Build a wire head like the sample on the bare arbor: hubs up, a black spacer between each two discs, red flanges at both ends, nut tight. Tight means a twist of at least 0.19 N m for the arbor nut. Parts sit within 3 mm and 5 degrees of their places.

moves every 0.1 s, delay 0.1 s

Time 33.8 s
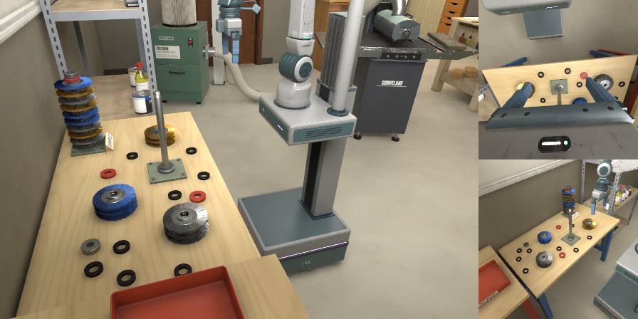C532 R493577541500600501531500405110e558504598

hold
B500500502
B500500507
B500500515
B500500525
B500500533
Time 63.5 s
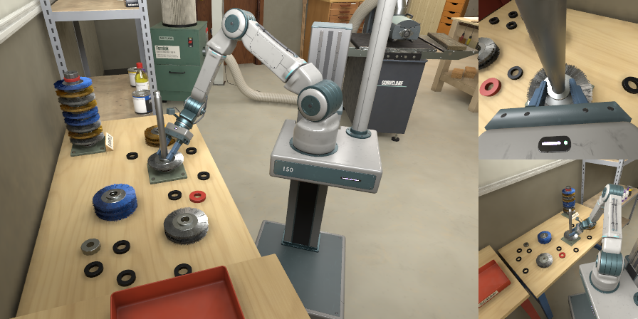C532 R429667523453564439421500561044e499553555

hold
hold
hold
hold
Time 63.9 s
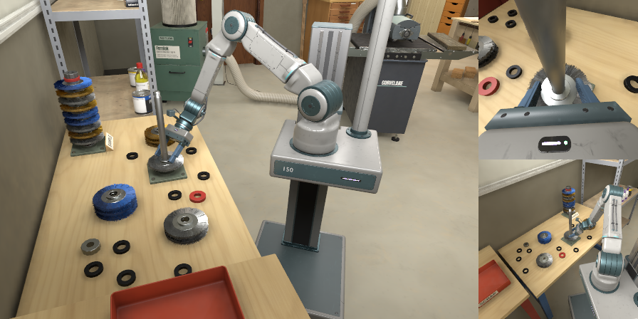C532 R429668523453564439421500561070e499554555

R504499505500502500500
R509497510500505500500
R521493514500509500500
R531491511500512500500
R536491499501513499500
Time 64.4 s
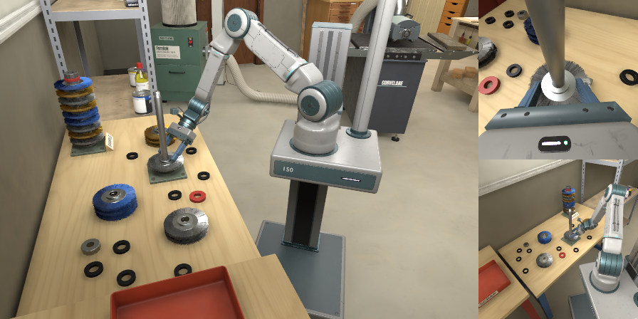C532 R433666526449564442425500566070e503551558

R533492483501511499500
R525493468501508499500
R517494461501506499500
R508495455500505499500
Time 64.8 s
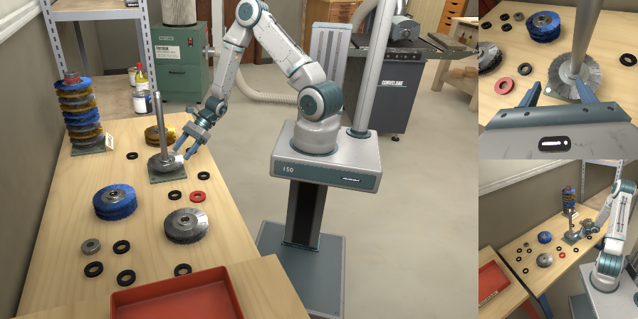C532 R446663521441565451436500577070e511544559

R500498452500505499500
R494503450500506500500e471499461
R492510449500506501500e467508460
R493519454499506501500
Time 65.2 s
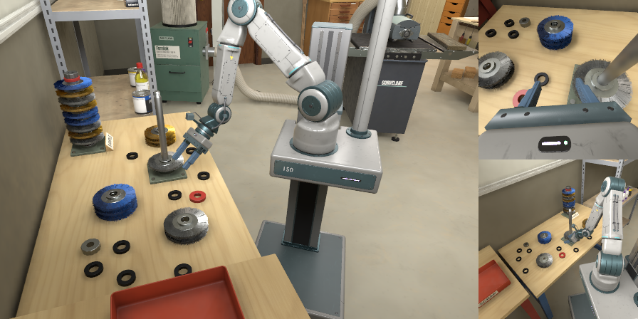C532 R447662502438565456442500581070e503540545

R493524462499506501500
R494521474499505501500
R496515484500504501500
R498507493
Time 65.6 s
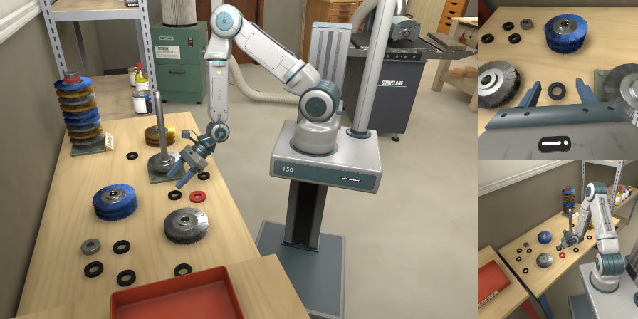C532 R444670486434564460448500586070e490548532

hold
R500500500
hold
hold
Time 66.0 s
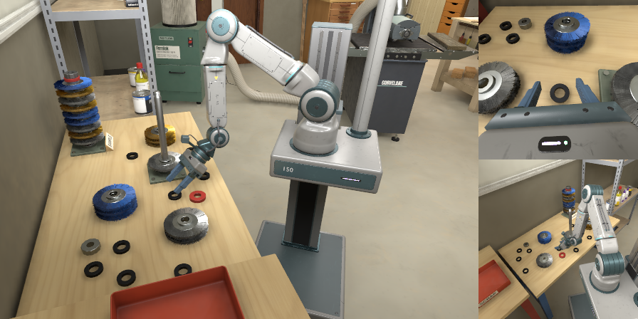C532 R443672485433564462450500587070e488550529

R500510500
R500519500e489520504
R500523500e488523505
R500518501
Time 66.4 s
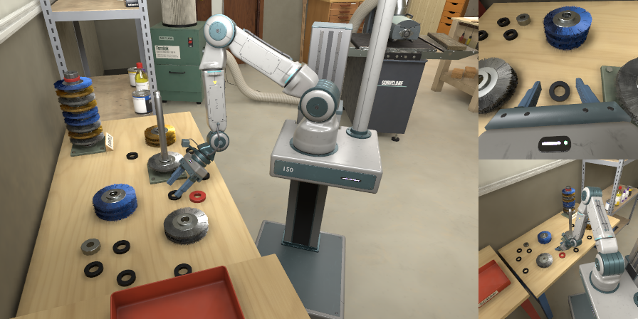C532 R443677485433564462450500587070e485554530

R501512500
R500506500
hold
hold
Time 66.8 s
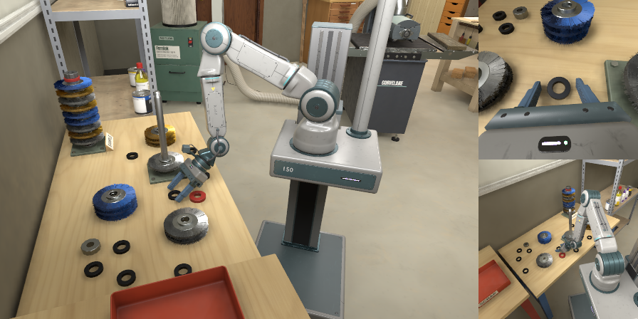C532 R443681485433564462450500587070e483559531

R500500500500500500460
hold
hold
hold
R500499501500500500490
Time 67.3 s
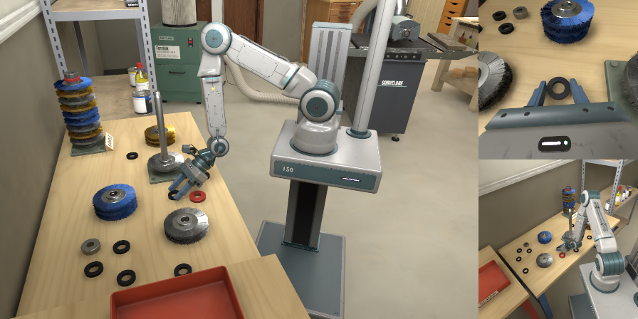C532 R443681485433564462450500587047e483559531

R502493503500499500490
R503485507499497500490
R505471514499495501500
R506459520499493502500e533464525
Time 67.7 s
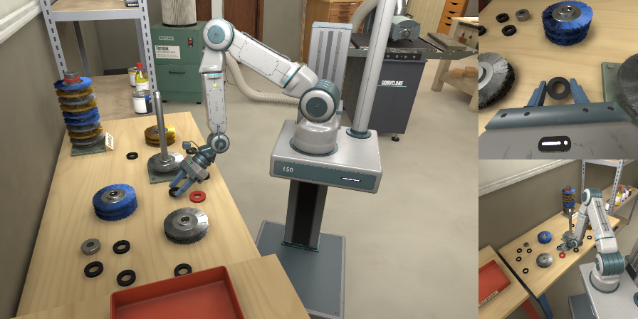C532 R444679486434564460449500586047e485557532

R508450523499492502500e543457528
R507447523499492501500e549456525
R506446522499492501500
R505446521499493501500
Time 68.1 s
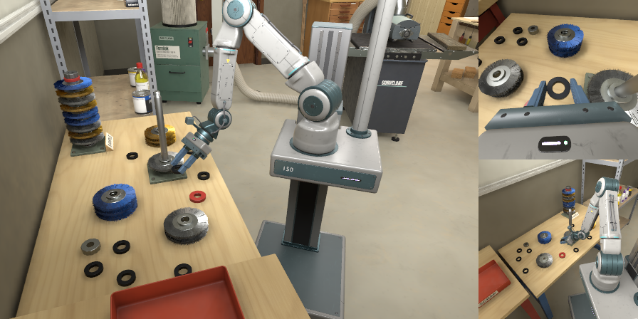C532 R447658496438562452439500579047e500540542

R504446520500495500500
R503446518500496500500
R502447515500497500500e546468488
R501448514500498500500
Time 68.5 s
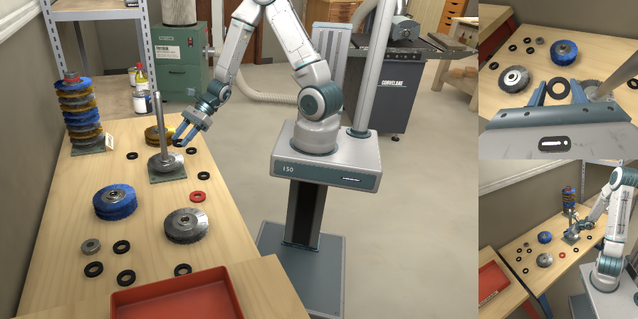C532 R448639503441562448434500575047e521524543

R499447513500498500500
R497445513500498500500
R496444515500498499500
R493445517500498499500
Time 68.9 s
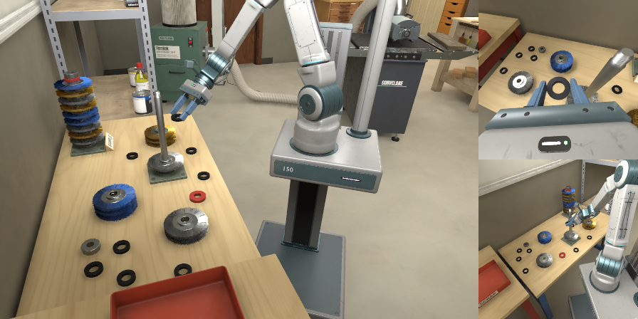C532 R448615509443562447432500573047e537513532

R486449519500497499500
R477456521500495499500
R466472523500494499500e485509519
R460489522501494500500e473516530
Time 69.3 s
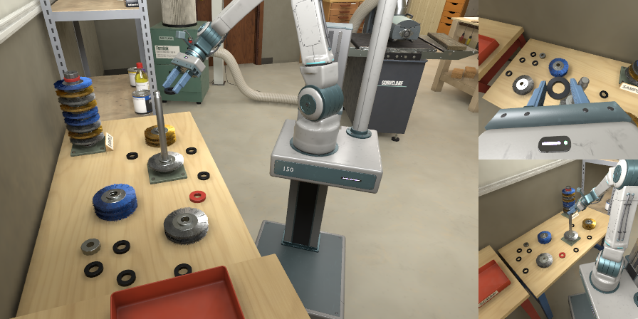C532 R442596517447564444428500569047e542509525

R466502517500495500500
R478506509500497500500
R491505503500499500500
hold
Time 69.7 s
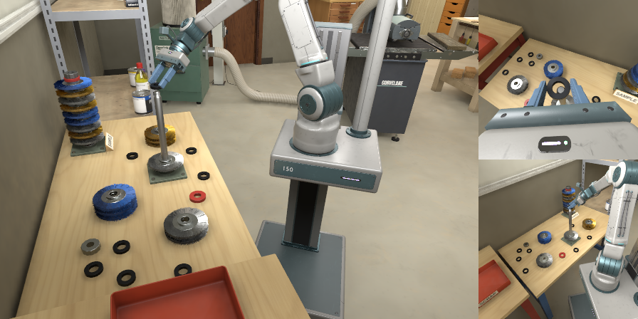C532 R430596523451564441424501565047e533515535

R500500501
hold
hold
R500503500
R499507499
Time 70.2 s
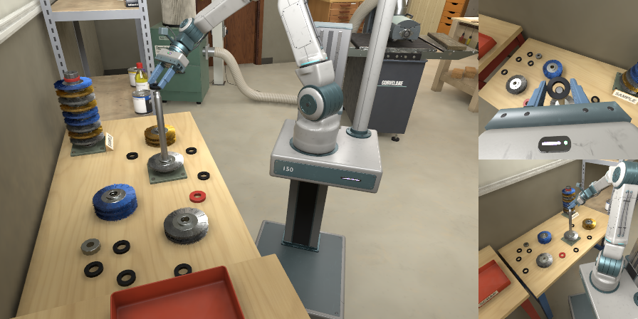C532 R429596523451564442424500565047e532516535

R499512499
R500515500
R500519501
R500522501
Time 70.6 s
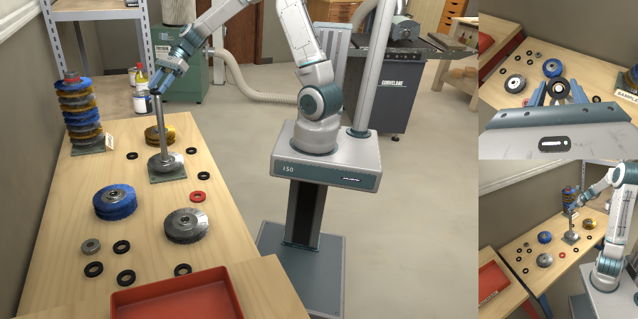C532 R429601523451564441424500565047e530517537

R500528499
R500533499
R500538500e487516519
R500542500e486520522
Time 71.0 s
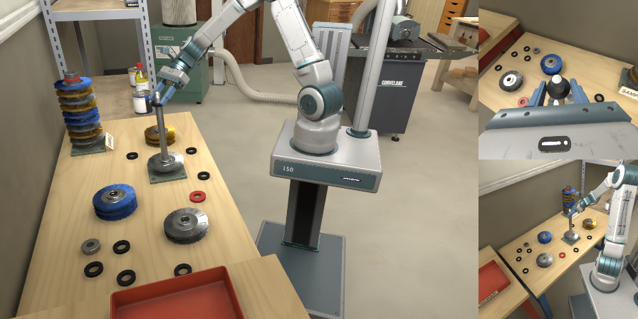C532 R429611523450564441424500565047e526521541

R501544500e485522523
R500544499e484524522
R500544500
R500545500
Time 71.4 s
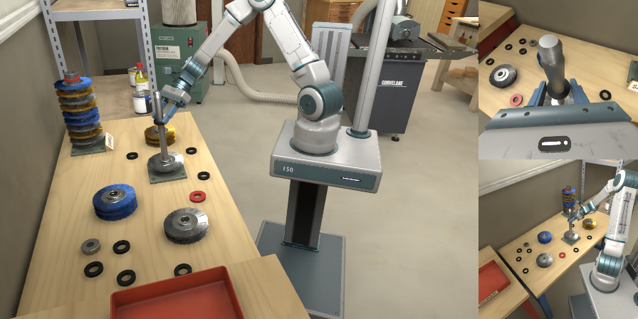C532 R429631523450564441424500565047e520529550

R500545500
R501545500
R500543500
R500541500e489533521
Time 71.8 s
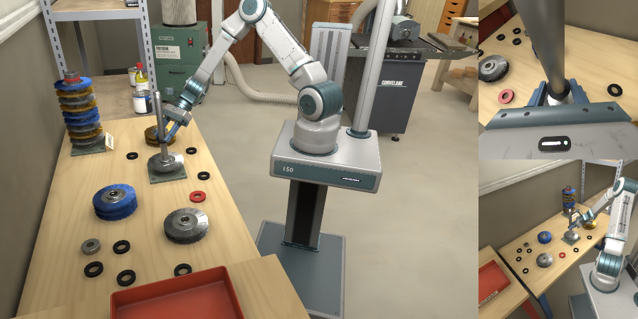C532 R429649523450564441424501565047e514541559

R500536500e491531519
R500530500e493527515
R500522500e495519510
R501515500500500500523
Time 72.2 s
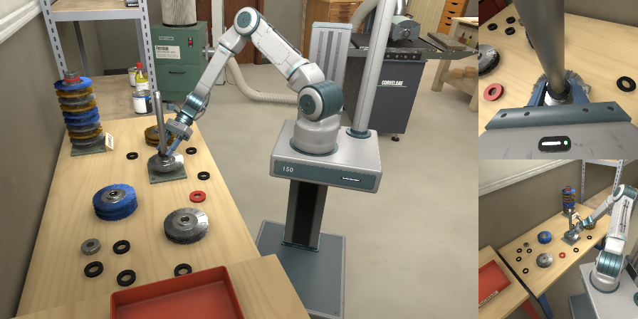C532 R429663523450564441424500565047e510554566

R500507500
hold
R500500500
hold
hold
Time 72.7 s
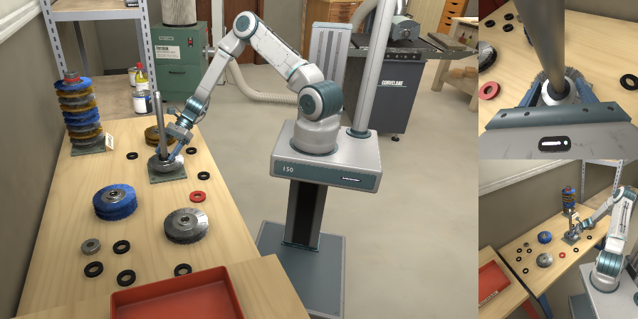C532 R429666523450564441424500565070e509557568

hold
R504498504
R509496511501502500500
R513493525501505500500
R512491537501509499500
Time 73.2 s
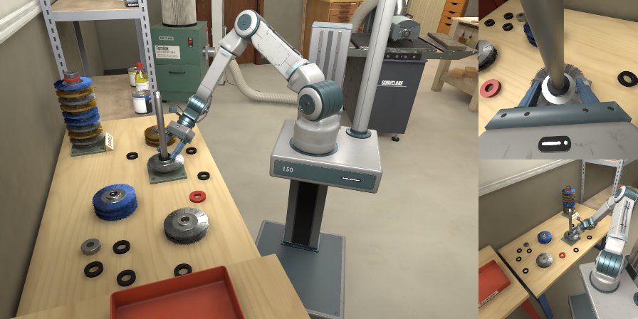C532 R431665526449564443425500566070e510556569

R501490547501513499500
R488493550501515499500
R476496551500517499500
R471497549500517499500
